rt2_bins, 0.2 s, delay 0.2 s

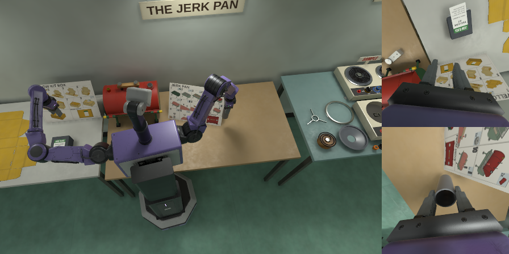R 301 -557 239, 0 0 -100, 98 -21 0, 46. L 454 518 381, 0 0 -100, 57 82 0, 38. Base. Camera -499 -92 1591, 47 -12 -88, -25 -97 0

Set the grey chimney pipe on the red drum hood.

0 127 128 128 128 128 128 157 129 127 128 128 128 128 152 128 128 129
